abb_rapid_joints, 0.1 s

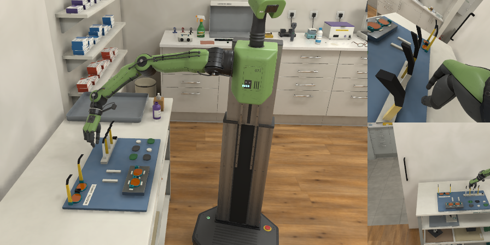R joints -50 82 45 45 85, 262 -709 60, 5 3 -100, 100 -4 5, 9, tips 15 29 125, 16 64 126, 6 43 74, -10 40 66. Torso joints 774. Base. Camera 1526 35 915, -86 -21 -46, -24 97 1
MoveAbsJ [-50.0,82.4,44.9,45.1,85.2], vmax, fine, tool0;
g_MoveTo 9.3;
Set_thumb [15.2,29.5,124.6];
Set_index [15.6,64.3,125.6];
Set_middle [6.2,43.2,74.0];
Set_ring [-10.0,40.5,65.9];
Set_torso [773.5];
Set_base [0.0,0.0,0.0];

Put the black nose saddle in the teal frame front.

MoveAbsJ [-53.0,80.4,39.1,54.5,81.5], vmax, fine, tool0;
g_MoveTo 9.2;
Set_thumb [15.4,29.7,124.5];
Set_index [15.7,64.4,125.4];
Set_middle [6.1,43.4,73.9];
Set_ring [-10.0,40.7,65.8];
Set_torso [774.8];
